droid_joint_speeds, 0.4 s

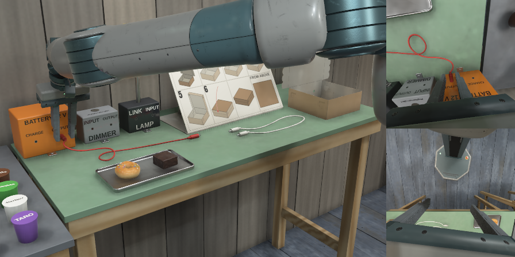R joints 108 12 -80 126 -68 90 -64, 362 22 332, 0 0 -100, 0 100 0, 128. L joints 74 45 -79 49 77 -65 14, 803 540 58, 30 5 -95, -14 99 0, 30. Torso joints 728. Base. Camera -399 702 522, 84 -40 -36, -43 -90 -2

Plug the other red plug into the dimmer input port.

[0.00, 0.00, 0.00, 0.00, 0.00, 0.00, 0.00, 0.00, 0.10, 0.18, -0.01, 0.57, 0.05, -0.16, -0.11, 0.76, 0.001, 0.000, 0.000, 0.000]
